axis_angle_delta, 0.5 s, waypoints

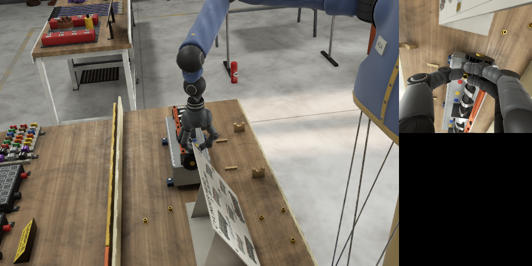R 695 -257 171, 0 -1 -100, 99 12 0, 3, tips 0 -15 159, 15 6 158, -15 14 161. Base. Camera 873 1090 1081, -12 -84 -52, -98 17 -5

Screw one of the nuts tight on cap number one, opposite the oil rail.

position: -0.6 -0.4 0.1; rotation: 0.00 0.00 1.00 54.8; gripper: 1.2; thumb: 0.0 -0.4 0.0; index: 0.0 1.0 0.2; middle: 0.0 0.2 -0.1
base: 0.0 0.0 0.0
